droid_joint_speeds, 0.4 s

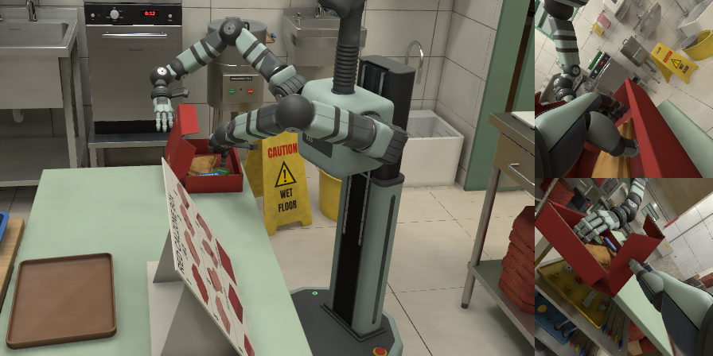R joints 158 52 -27 90 -42 -59 -81, 429 -386 921, 11 27 -96, 35 89 30, 26, tips 47 87 63, 23 123 75, 4 129 86, -15 122 82. L joints 115 -2 59 98 -4 -17 -76, 328 -215 885, -9 -31 -95, 27 91 -32, 54, tips 13 -7 104, 18 -74 105, 3 -74 105, -10 -74 102. Torso joints 622. Base. Camera 1161 1317 1674, -49 -75 -44, -85 53 5

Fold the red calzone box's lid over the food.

[-1.31, 0.46, 1.44, -0.83, 0.06, -0.28, 0.02, 0.67, 0.000, 0.000, 0.000, 0.003, -0.004, 0.008, 0.000, 0.000, 0.000, 0.000, 0.000, 0.000, 0.00, 0.01, 0.00, 0.02, 0.00, 0.01, 0.00, 0.22, -0.001, 0.003, 0.000, 0.000, 0.000, 0.000, 0.000, 0.000, 0.000, 0.000, 0.000, 0.000, 0.000, 0.000, 0.000, 0.000]
